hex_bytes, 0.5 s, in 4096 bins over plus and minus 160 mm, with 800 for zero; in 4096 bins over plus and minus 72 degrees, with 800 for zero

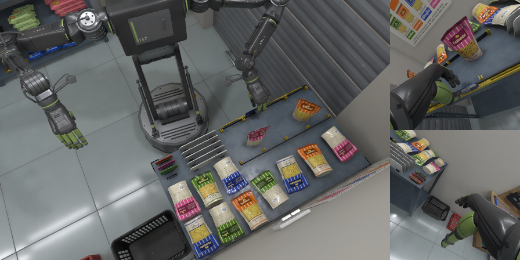R -478 925 392, 0 100 1, 48 1 -88, 96, tips 15 -12 123, 21 106 124, 4 106 125, -13 107 122, -28 104 102. L 229 1114 573, 11 99 -7, -53 12 84, 14, tips 15 -32 124, 24 -61 125, 6 -60 125, -10 -40 66, -21 -40 59. Base. Camera 1170, -4 92 39, 100 4 0

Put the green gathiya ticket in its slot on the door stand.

7FF804801800800800000800800800800800800800800800800800800800800800CB97936537E4812820DD68008008007FD8108028008008008008008007FE80D808800800800
